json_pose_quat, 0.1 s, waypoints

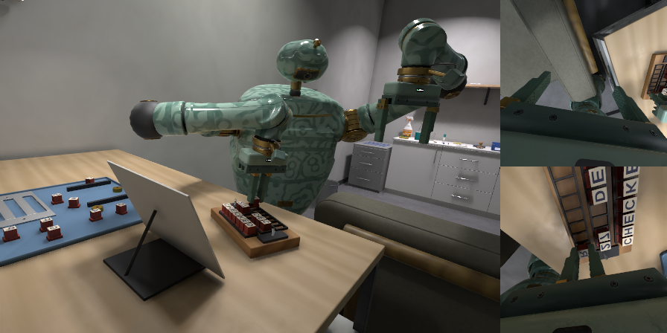R 440 -178 58, -8 -10 -99, 31 -95 7, 17. L 513 142 231, 0 0 -100, 0 -100 0, 110. Base. Camera 1079 -331 301, -95 20 -24, 19 98 6
{"right": {"position": [0.440, -0.178, 0.058], "rotation": [0.041, 0.986, 0.155, -0.049], "gripper": 0.017}, "left": {"position": [0.513, 0.142, 0.231], "rotation": [0.000, -1.000, 0.000, 0.001], "gripper": 0.110}, "base": [0.000, 0.000, 0.000]}

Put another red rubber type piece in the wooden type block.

{"right": {"position": [0.441, -0.176, 0.056], "rotation": [0.041, 0.986, 0.154, -0.048], "gripper": 0.013}, "left": {"position": [0.512, 0.143, 0.231]}, "base": [-0.001, 0.000, 0.000]}
